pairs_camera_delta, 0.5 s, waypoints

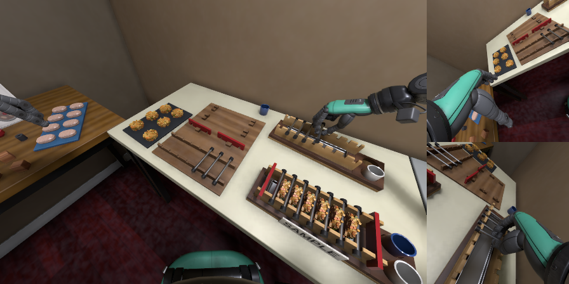R 376 -40 495, -5 63 77, -76 -52 38, 4, tips 15 36 124, 24 55 126, 6 56 125, -10 41 59, -21 40 53. L -404 -6 277, 0 67 74, -41 68 -61, 96, tips 15 12 123, 21 -106 124, 4 -106 125, -13 -107 122, -28 -104 102. Base. Camera 424, 0 -67 -74

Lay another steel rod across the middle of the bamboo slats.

R: position x=+0 y=+9 z=+10 rotation rx=-1.2 ry=+0.5 rz=+2.8 grip=-4 thumb thumb_x=+1 thumb_y=+5 thumb_z=-2 index index_x=-1 index_y=-4 index_z=-1 middle middle_x=+0 middle_y=-2 middle_z=-1 ring ring_x=+0 ring_y=+1 ring_z=-1 little little_x=+0 little_y=+0 little_z=+0 | L: position x=+0 y=+0 z=+0 | base forward=+0 left=+0 turn_left=+0.0
